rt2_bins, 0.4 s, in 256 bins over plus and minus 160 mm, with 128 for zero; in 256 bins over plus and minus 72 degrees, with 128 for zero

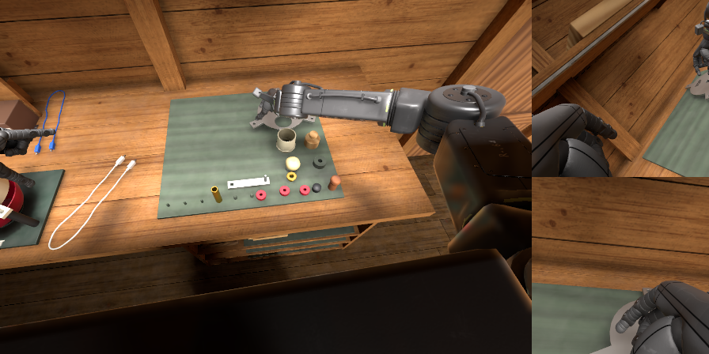R 640 -72 937, 20 51 -84, 93 -36 0, 26, tips 12 13 104, 13 66 106, 6 37 62, -8 34 55, -18 33 50. L 419 360 1101, 37 -21 -91, -79 45 -42, 61, tips 13 11 103, 13 -89 104, 5 -37 63, -9 -33 56, -18 -33 50. Base. Camera 120 -11 1445, 49 -7 -87, -15 -99 0

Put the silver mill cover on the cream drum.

0 128 127 128 128 128 128 171 128 128 128 128 128 128 128 128 128 128 128 128 128 128 128 128 127 128 128 128 128 64 128 128 128 128 128 128 128 128 128 128 128 128 128 128 128 131 74 126
